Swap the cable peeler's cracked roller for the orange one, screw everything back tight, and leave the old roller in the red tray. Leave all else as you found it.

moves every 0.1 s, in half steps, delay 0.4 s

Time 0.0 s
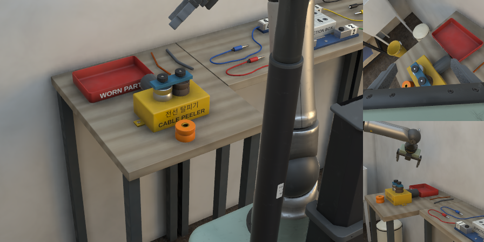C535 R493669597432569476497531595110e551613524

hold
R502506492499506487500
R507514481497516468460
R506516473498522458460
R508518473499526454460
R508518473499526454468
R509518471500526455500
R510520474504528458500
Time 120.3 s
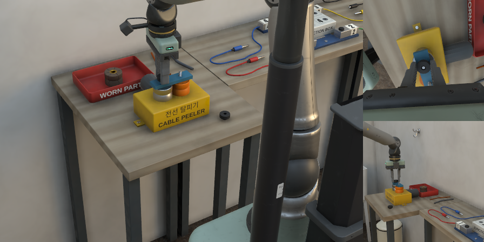C535 R488699577500600500465500594026e550611518

hold
R500498500
R500478500
R504458501500492500500
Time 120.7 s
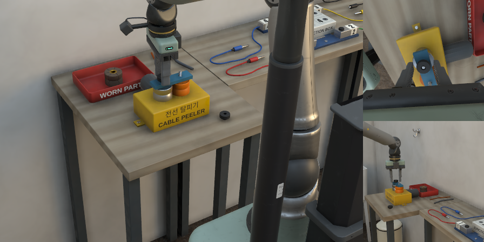C535 R488699577500600500467500594040e550611518

R525460498500456500500
R550474497500418500500
R564488497500402500500
R570500498500398500504
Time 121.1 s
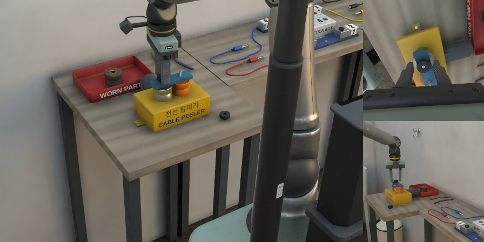C535 R488697577500600500467500595040e550611517

R572506499500398500500
R571510496500398500500
R569516496499398498500
R566522497500398498500
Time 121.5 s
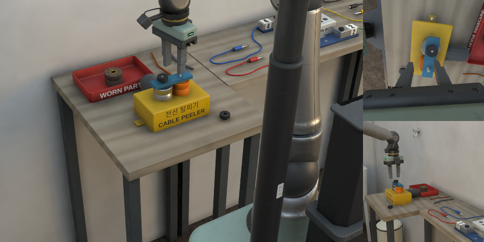C535 R497691577500600500425500566040e552609508

R562530498500398500500
R558540497500398500500
R548552499500396498500
R535558498500398498500
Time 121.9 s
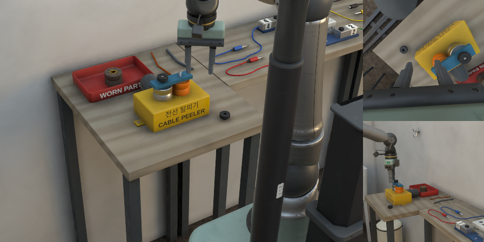C535 R515693576500600500401500485044e554608498

R521560499500406500500
R510556500500420500500
R504544499500452500500
R502528499500484500500
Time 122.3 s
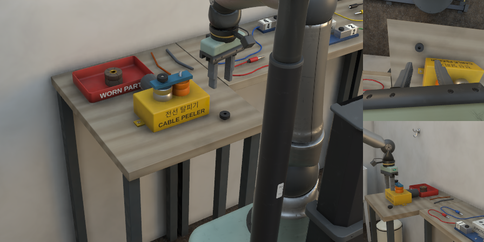C535 R526702576500600500433500426044e555608497

R500514500
hold
hold
hold
